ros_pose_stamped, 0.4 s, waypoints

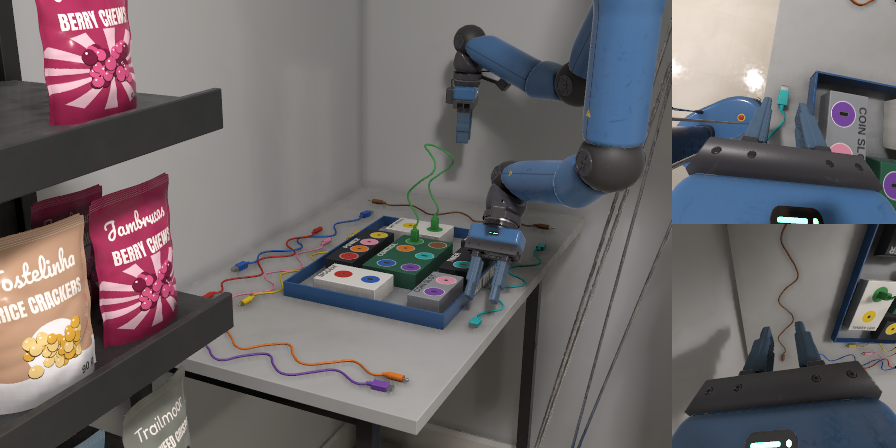R 482 -432 996, 2 3 -100, -16 99 3, 32. L 283 130 848, 5 62 -78, 100 -9 0, 35. Base. Camera -52 1526 1468, 38 -86 -33, -92 -40 -1
right_pose: {position: {x: 0.4822, y: -0.4319, z: 0.9964}, orientation: {x: -0.078, y: 0.997, z: 0.015, w: 0.012}}
right_gripper: {position: 0.0318}
left_pose: {position: {x: 0.2829, y: 0.1297, z: 0.8483}, orientation: {x: -0.695, y: -0.639, z: -0.244, w: 0.223}}
left_gripper: {position: 0.0347}
base: {forward: 0.0000, left: 0.0000, turn_left: 0.000}

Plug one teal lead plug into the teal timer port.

right_pose: {position: {x: 0.4815, y: -0.4351, z: 0.9944}, orientation: {x: -0.050, y: 0.999, z: -0.002, w: 0.000}}
left_pose: {position: {x: 0.2842, y: 0.1482, z: 0.8188}, orientation: {x: -0.654, y: -0.606, z: -0.333, w: 0.306}}
